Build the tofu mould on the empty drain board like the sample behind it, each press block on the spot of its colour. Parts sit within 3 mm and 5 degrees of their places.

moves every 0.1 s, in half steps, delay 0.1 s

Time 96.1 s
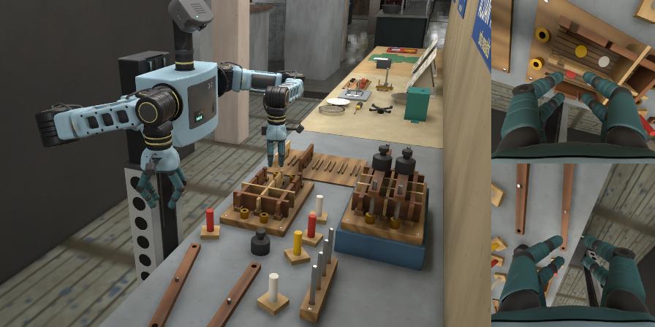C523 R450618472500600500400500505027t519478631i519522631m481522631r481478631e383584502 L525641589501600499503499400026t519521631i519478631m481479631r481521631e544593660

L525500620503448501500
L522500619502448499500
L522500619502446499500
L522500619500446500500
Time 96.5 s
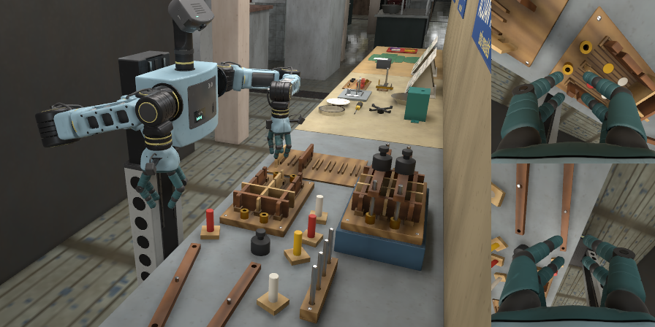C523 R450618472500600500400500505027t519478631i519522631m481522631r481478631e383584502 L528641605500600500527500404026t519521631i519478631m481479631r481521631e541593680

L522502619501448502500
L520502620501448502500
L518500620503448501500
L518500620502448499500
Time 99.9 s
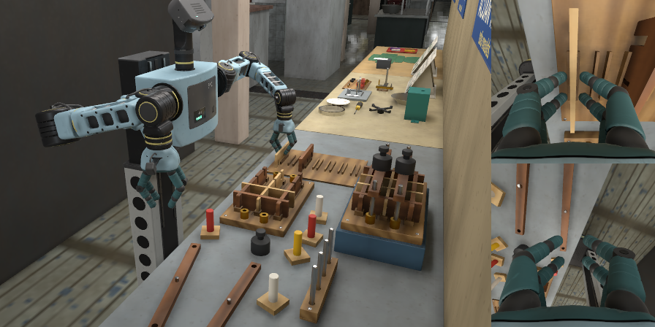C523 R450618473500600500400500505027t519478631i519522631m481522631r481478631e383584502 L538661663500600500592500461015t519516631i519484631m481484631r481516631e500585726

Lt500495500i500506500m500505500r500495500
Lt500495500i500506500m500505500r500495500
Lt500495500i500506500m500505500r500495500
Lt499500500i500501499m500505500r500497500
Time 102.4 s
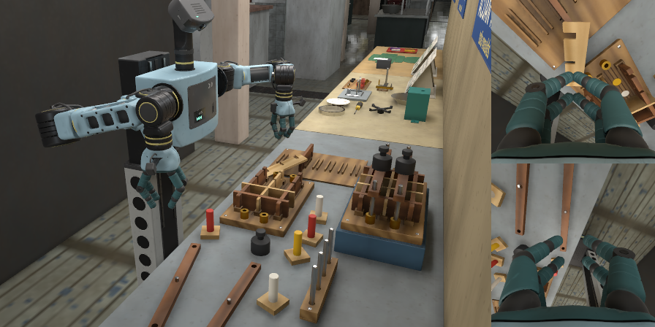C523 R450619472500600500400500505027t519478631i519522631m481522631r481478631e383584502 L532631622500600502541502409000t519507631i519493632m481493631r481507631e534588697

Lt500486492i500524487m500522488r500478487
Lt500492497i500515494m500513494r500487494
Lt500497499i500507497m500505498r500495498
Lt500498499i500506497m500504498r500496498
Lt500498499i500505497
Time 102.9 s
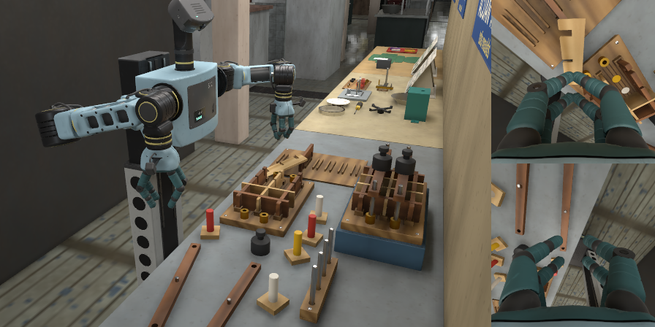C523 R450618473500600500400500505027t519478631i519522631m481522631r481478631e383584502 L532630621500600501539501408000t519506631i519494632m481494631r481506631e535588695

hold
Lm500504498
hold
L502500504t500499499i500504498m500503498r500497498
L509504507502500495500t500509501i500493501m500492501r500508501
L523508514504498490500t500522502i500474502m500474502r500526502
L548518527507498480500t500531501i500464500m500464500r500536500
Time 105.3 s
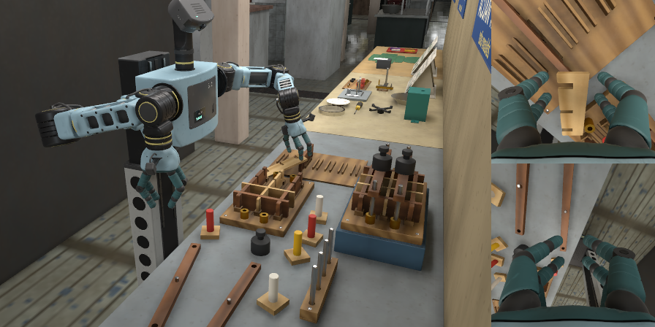C523 R450618473500600500400500505027t519478631i519522631m481522631r481478631e383584502 L550651630523597510542499409069t519542631i519457632m481457631r481543631e531595700

L498526501
L499520503
L499514503
L499510503
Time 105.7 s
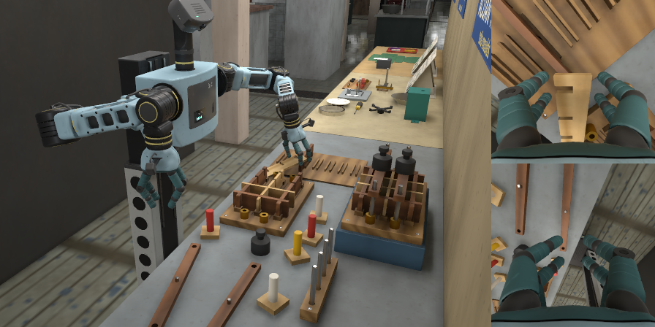C523 R450618473500600500400500505027t519478631i519522631m481522631r481478631e383584502 L550656629523597510542499409069t519542631i519457632m481457631r481543631e531596700

hold
hold
hold
hold
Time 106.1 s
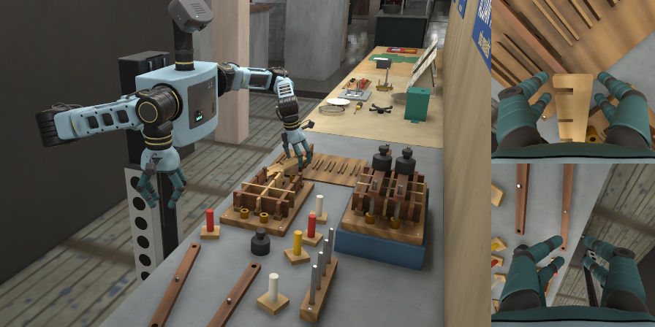C523 R450618473500600500400500505027t519478631i519522631m481522631r481478631e383584502 L550657629523597510542499409069t519542631i519457632m481457631r481543631e531597700

Lt500488500i500511500m500511500r500488500
Lm500512500
Lt500494500i500510500m500511500
Lt500495499i500509498m500509499r500491499
Lt500485496i500524494m500523494r500477494
Lt500475492i500537487m500536487r500463487
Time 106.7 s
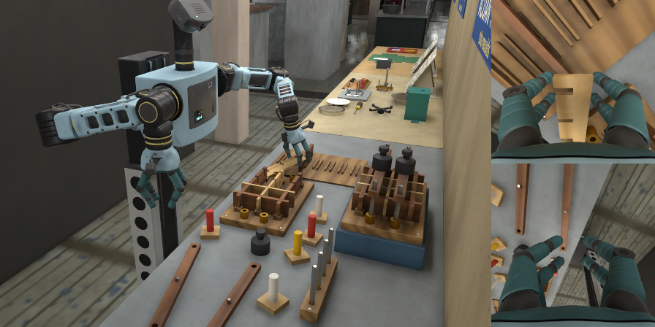C523 R450618473500600500400500505027t519478631i519522631m481522631r481478631e383584502 L550657630523597510542499409052t519534631i519465632m481465632r481534631e531597700

L498492501t500475493i500537487m500537487r500463487
L498482501t500478494i500535488m500534488r500466488
L498462501t500480495i500532490m500532490r500469490
L501440502t500482496i500530491m500530491r500471491
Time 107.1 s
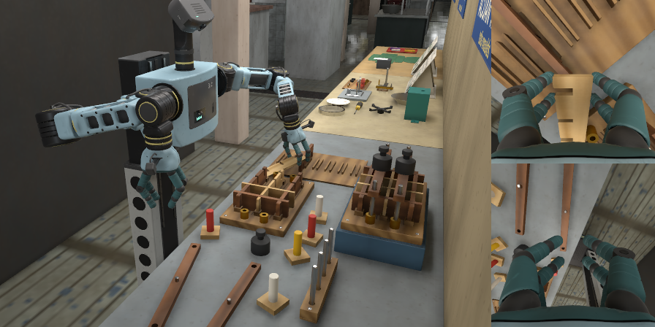C523 R450618473500600500400500505027t519478631i519522631m481522631r481478631e383584502 L550657629523597510542499409049t519532630i519466631m481467631r481532631e531597700

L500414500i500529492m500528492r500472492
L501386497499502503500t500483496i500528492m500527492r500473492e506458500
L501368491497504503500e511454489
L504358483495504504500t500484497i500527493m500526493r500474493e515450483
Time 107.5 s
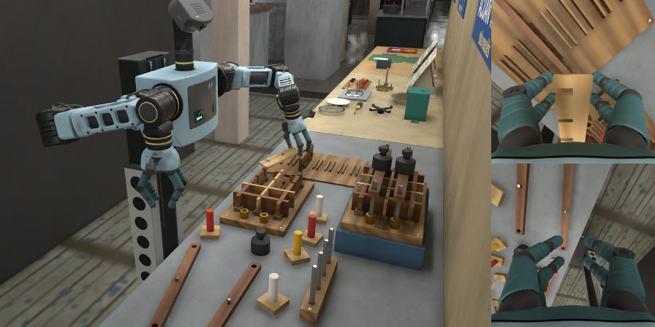C523 R450618473500600500400500505027t519478631i519522631m481522631r481478631e383584502 L550644629523597510542499409050t519532630i519466631m481467631r481532631e532593700

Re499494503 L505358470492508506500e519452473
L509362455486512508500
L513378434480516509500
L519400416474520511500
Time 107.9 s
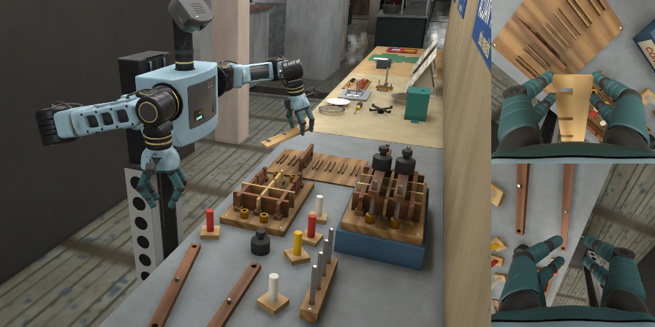C523 R450619473500600500400500505027t519478631i519522631m481522631r481478631e382583503 L551623625521598505538496408050t519532630i519466631m481466631r481533631e534585697

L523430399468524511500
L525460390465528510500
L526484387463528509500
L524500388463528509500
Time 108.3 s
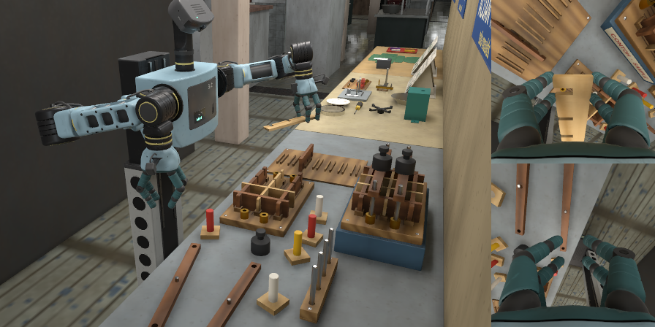C523 R450618472500600500400500505027t519478631i519522631m481522631r481478631e382583503 L554609610514598488527484405050t519532630i519466631m481466631r481533631e539582688

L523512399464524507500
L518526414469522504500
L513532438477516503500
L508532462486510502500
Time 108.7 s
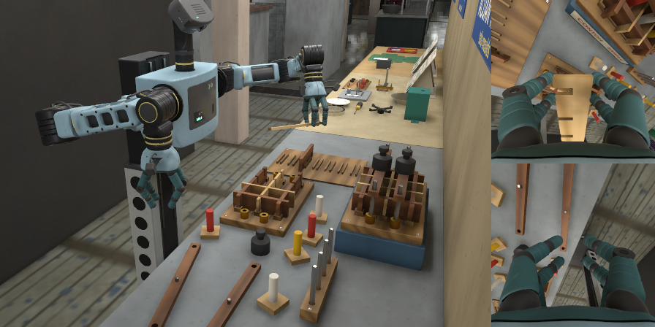C523 R450619472500600500400500505027t519478631i519522631m481522631r481478631e382583503 L558610592506595469515468406050t519532630i519466631m481466631r481533631e541585680

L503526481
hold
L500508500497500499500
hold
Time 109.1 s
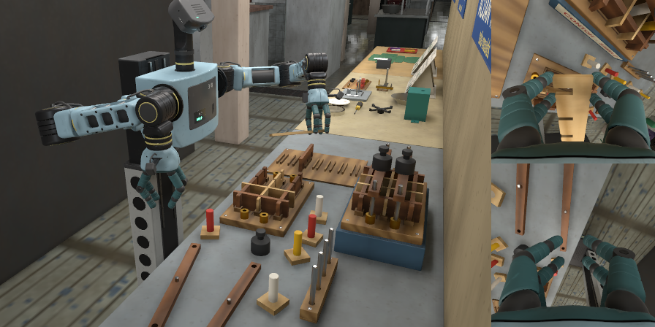C523 R450618472500600500400500505027t519478631i519522631m481522631r481478631e382583503 L559614587504593463511463408050t519532630i519466631m481466631r481533631e542588678

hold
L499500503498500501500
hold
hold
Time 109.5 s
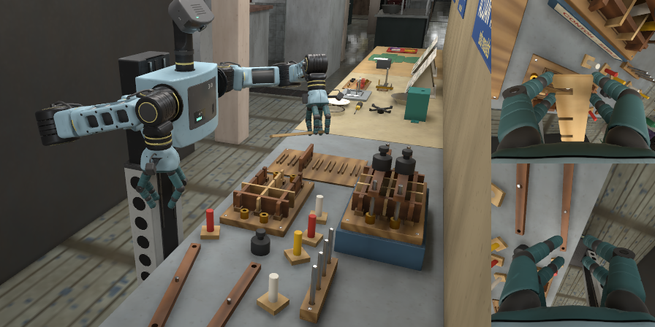C523 R450618472500600500400500505027t519478631i519522631m481522631r481478631e382583503 L559615587505593462511462408050t519532630i519466631m481466631r481533631e542588679

hold
R506498508502496499500t500502500i500497500m500497500r500503500
R513496516504492500500t500505499i500491498m500492498r500508498
R530494531512482502500t500502500i500497500m500497500r500503500
R546492543516474502500t500499501i500502501m500501501r500498501
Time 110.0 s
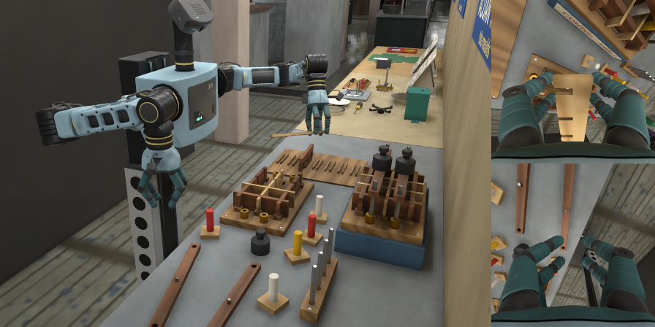C523 R451618473500600500400500504025t519479631i519520631m481521631r481479631e383583502 L559615587504592462511462408050t519532630i519466631m481466631r481533631e542589679

R562490554522466500500r500496501
R570488564525462498500
R574488567527460497500t500499500i500502500
R577488570529460496500m500501500
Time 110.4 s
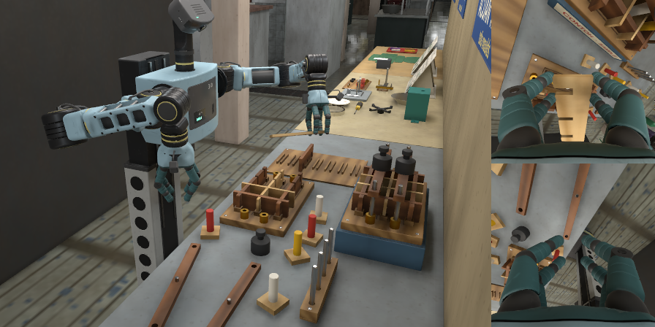C523 R460617481499599511401500487024t519479631i519520631m481520631r481479631e390583497 L559615587504592462511462408050t519532630i519466631m481466631r481533631e542589679

R577488570530458494500
R577488570530460494500
R578488571531460491500
R578488571530460489500
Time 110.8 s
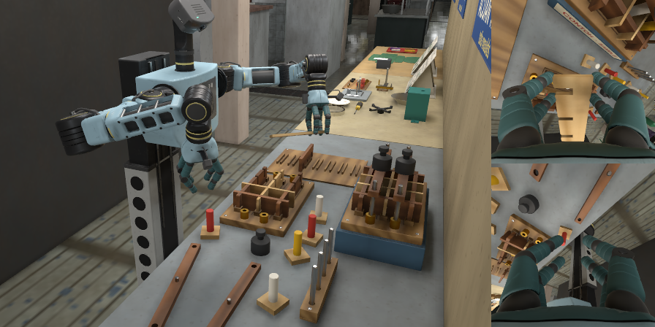C523 R472615491497597526406506465026t519479631i519521631m481521631r481479631e402584490 L559615587504592462511462408050t519532630i519466631m481466631r481533631e542589679

R578488571531460487500
R577488570531462485500e579504482
R577488570531462485500e579504486
R575488570530462483500e580504490
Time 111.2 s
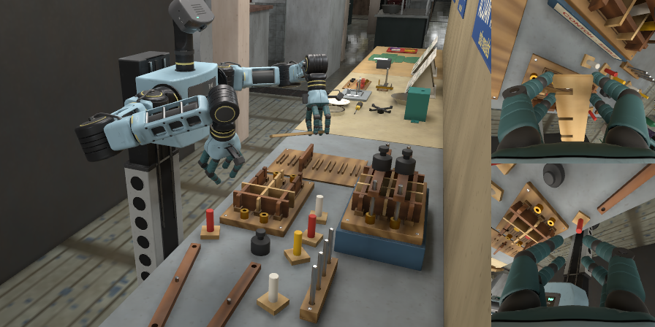C523 R485614503495591540417518448026t519479631i519521631m481521631r481479631e414586486 L559615587504592462511462408050t519532630i519466631m481466631r481533631e542588679

R577490570531464480500e583508491
R577490570531464480500e580510494
R577490570532466478500
R577488570532468478500
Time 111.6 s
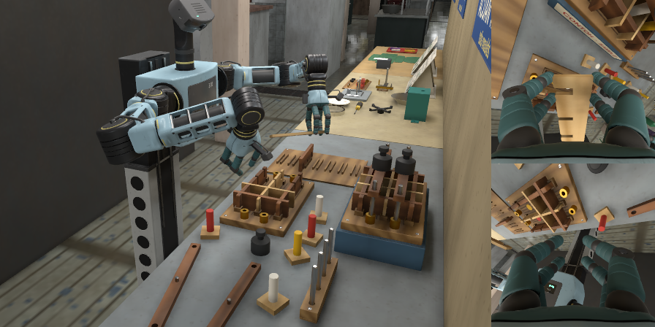C523 R497612513493584554431535436026t519479631i519521631m481521631r481479631e427587484 L559615587504592462511462408050t519532630i519466631m481466631r481533631e542588679

R577488570531468476500
R577490570530470474500
R577490570532470473500
R577490570531472472500
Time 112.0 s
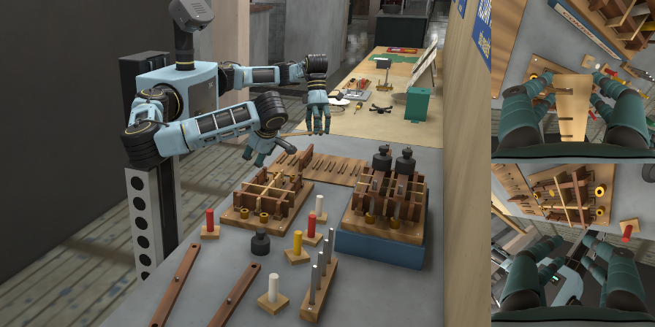C523 R510610524491575566449554433026t519479631i519521631m481521631r481479631e440589485 L559615587504592462511462408050t519532630i519466631m481466631r481533631e542588679

R575490570531472472500
R575490570531474472500
R575490570532476469500
R577490570532476469500e577516539
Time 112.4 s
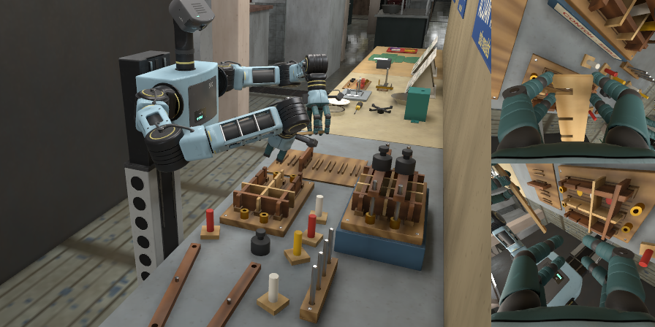C523 R522608535490564576469571437026t519479631i519521631m481521631r481479631e453592489 L559615587504592462511462408050t519532630i519466631m481466631r481533631e542588679

R577492570534478466500e580520545
R577490570532480467500e577518550
R573492569530482468500e570520553
R564496570527486471500
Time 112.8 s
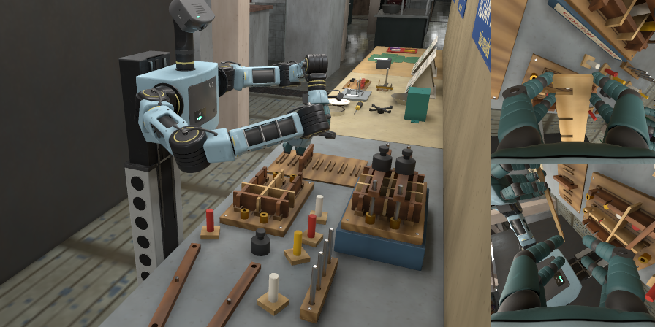C523 R535607547488551585490585448026t519479631i519521631m481521631r481479631e466595495 L559615587504592462511462408050t519532630i519466631m481466631r481533631e542588679

R549506579524488475500
R532518591517492480500
R514524590512496486500
R500526582
